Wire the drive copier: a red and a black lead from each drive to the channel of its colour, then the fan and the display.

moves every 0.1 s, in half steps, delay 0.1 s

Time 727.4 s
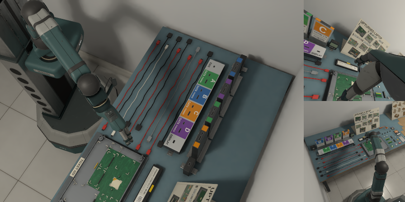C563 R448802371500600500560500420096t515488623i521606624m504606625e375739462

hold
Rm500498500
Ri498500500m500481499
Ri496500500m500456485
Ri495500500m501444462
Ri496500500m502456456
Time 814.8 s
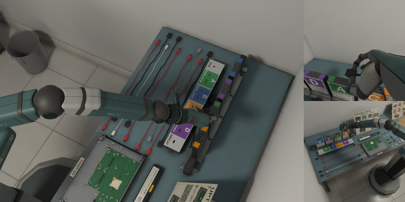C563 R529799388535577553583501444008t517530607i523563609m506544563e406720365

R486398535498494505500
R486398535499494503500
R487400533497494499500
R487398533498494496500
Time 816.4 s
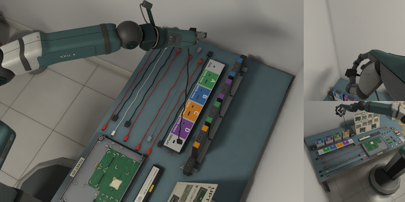C563 R512717419535572561591490460008t517530607i523563609m506544563e381683372

R446484578498486510500
R451500574495486513500
R459508563494488511500
R465512552496490511500
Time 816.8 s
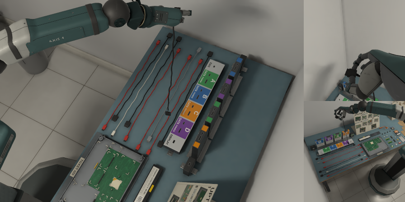C563 R501714435524576561595496469008t518530606i524563609m506545563e378682377

R468512544496492511500
R471510538497492508500
R476510533496494506500
R478508528496494506500
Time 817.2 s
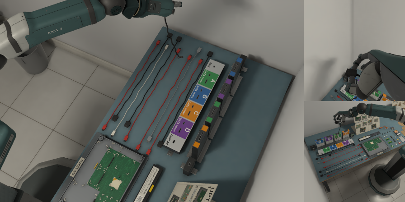C563 R494717443515578560597501474008t518530606i524563609m506545563e377682380

R479506525496494506500
R481506525498496505500
R489504514
hold
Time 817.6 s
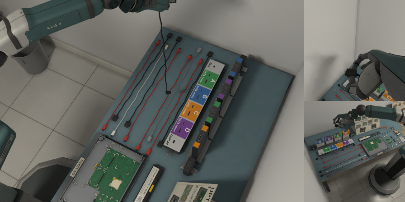C563 R490718448510580559597504478008t518530606i524563609m506545563e377683381

hold
hold
R498500501
hold
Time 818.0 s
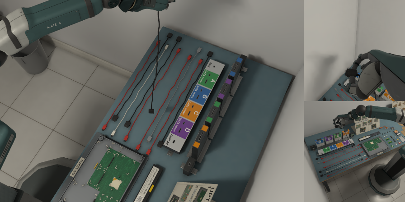C563 R490718448510580559597504478008t518530606i524563609m506545563e377683381

hold
hold
hold
hold
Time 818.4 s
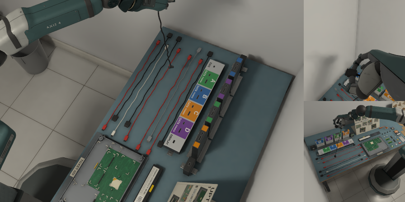C563 R490718449510580559597504478008t518530606i524563609m506545563e377682381

hold
hold
hold
hold
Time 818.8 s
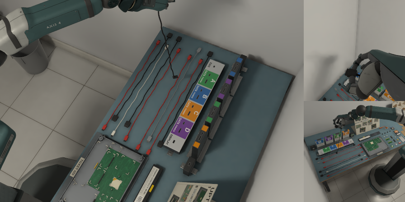C563 R490718449510580559597504478008t518530606i524563609m506545563e377682381

hold
hold
hold
hold
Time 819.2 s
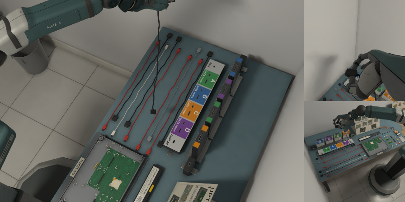C563 R490718448510580559597504478008t518530606i524563609m506545563e377682381

hold
hold
hold
hold
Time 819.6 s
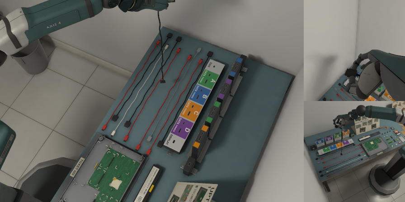C563 R490718449510580559597504478008t518530606i524563609m506545563e377682381

hold
hold
hold
hold
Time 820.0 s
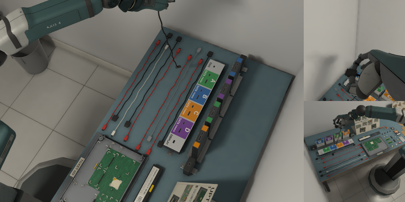C563 R490718449510580559597504478008t518530606i524563609m506545563e377682381

hold
hold
hold
hold
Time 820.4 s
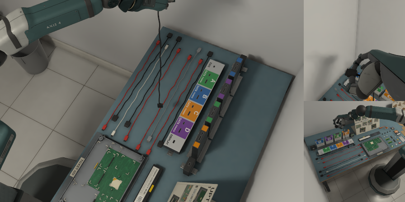C563 R490718449510580559597504478008t518530606i524563609m506545563e377682381

hold
hold
hold
hold
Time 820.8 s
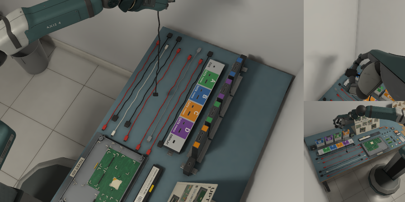C563 R490718449510580559597504478008t518530606i524563609m506545563e377682381

hold
hold
R499508507498498501500t504515492i498482489
R497518517
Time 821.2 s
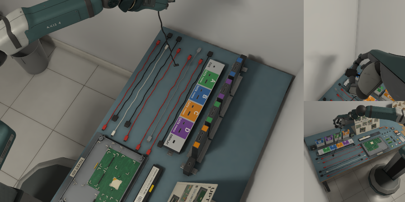C563 R490718449510580559597504478008t518530606i523563609m506545563e377683382

R495524522500496500500
R493524523i503483490
R492524521500496500500
R494526520500496500500
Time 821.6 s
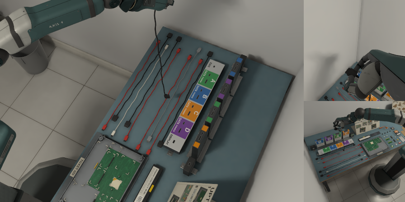C563 R489723453508580559598505480009t521530606i521563609m506545563e377684383

R492534517497494499500
R488540512495492498500
R485546501491490495500
R481554487488486493500
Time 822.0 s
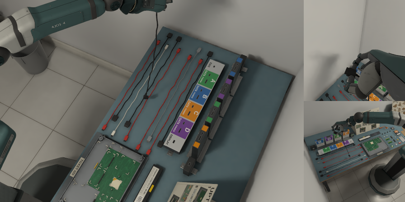C563 R487731456507582557599503485009t521530607i525563610m506545563e377684384

R474564468481484493500
R471572452478484495500
R467576440477486498500
R467574434477488502500
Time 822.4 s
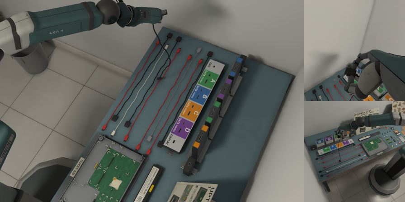C563 R481746448505589546600497496009t521530607i525563610m506545563e374680381

R464570428477490507500
R461568428478490510500
R464568428479492512500
R467570429481492511500
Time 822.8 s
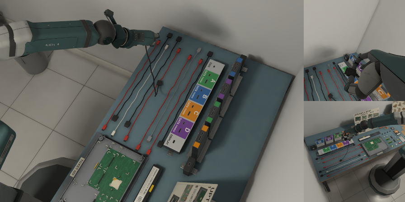C563 R473761433497595531600501504009t521530607i525563610m506545563e372677377

R469574429481492511500
R471576430481492511500
R474576430484492512500
R476578430484492512500
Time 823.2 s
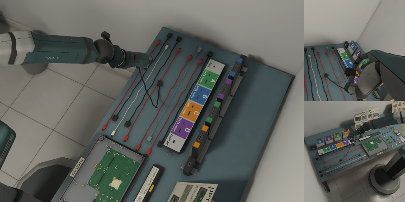C563 R466777418488598518599510509009t521530607i525563610m506545563e374678374

R481580432482486509500
R487582435481480502500
R500580445482474495500
R514572454482472491500
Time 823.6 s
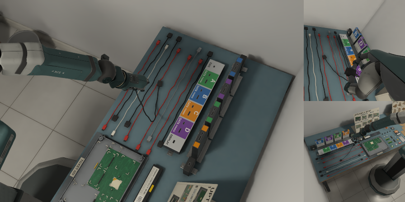C563 R462794403483599504597516519009t520530607i525563610m506545563e380682372

R522562463483470488500
R526556470482470486500
R530550475483470484500
R531548477483470482500
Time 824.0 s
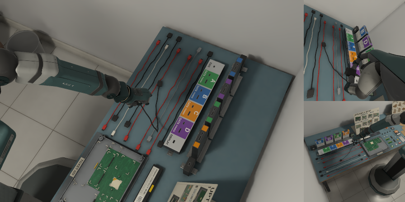C563 R467808395493599488592511538009t520530607i525563610m506545563e387689372

R534546479483470482500
R535544481483472482500
R539540484483472482500
R542538487483474482500
